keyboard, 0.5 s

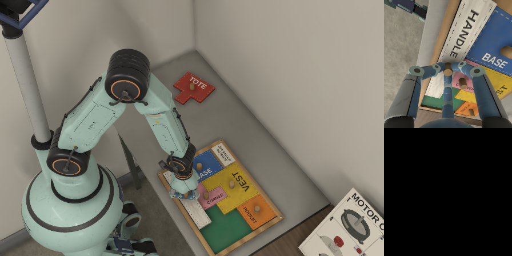R -82 1379 704, 0 100 1, 91 0 41, 13, tips 0 -15 146, 13 8 146, -12 7 146. Base. Camera 1425, -4 81 58, 100 4 0

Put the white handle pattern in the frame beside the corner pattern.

> a2 f9 w2 z7
